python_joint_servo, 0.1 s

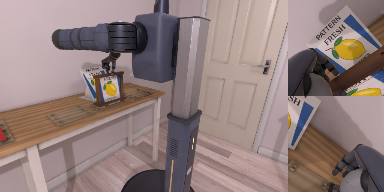R joints 85 77 -81 127 61 -72 56, 482 -306 272, 1 0 -100, 100 -3 1, 6, tips 15 32 124, 16 61 125, 6 44 74, -10 40 66, -21 39 59. L joints 89 16 -97 118 41 -93 101, 478 -26 227, 14 -1 -99, -99 4 -14, 20, tips 15 -22 125, 15 -71 125, 7 -43 74, -10 -40 66, -22 -40 58. Torso joints 748. Base. Camera -405 652 435, 61 -72 -33, -76 -65 2
right.servo_j([1.482, 1.345, -1.408, 2.223, 1.072, -1.253, 0.981])
right.gripper.move(0.006)
right.move_thumb(0.015, 0.032, 0.124)
right.move_index(0.016, 0.061, 0.125)
right.move_middle(0.006, 0.044, 0.074)
right.move_ring(-0.010, 0.040, 0.066)
right.move_little(-0.021, 0.039, 0.059)
left.servo_j([1.547, 0.287, -1.690, 2.061, 0.718, -1.620, 1.764])
left.gripper.move(0.020)
left.move_thumb(0.015, -0.022, 0.125)
left.move_index(0.015, -0.071, 0.125)
left.move_middle(0.007, -0.043, 0.074)
left.move_ring(-0.010, -0.040, 0.066)
left.move_little(-0.022, -0.040, 0.058)
torso.move(0.748)
base.move(0.000, 0.000, 0.000)

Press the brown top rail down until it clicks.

left.servo_j([1.561, 0.289, -1.668, 2.060, 0.747, -1.628, 1.748])
left.move_middle(0.006, -0.043, 0.074)
left.move_little(-0.021, -0.039, 0.059)
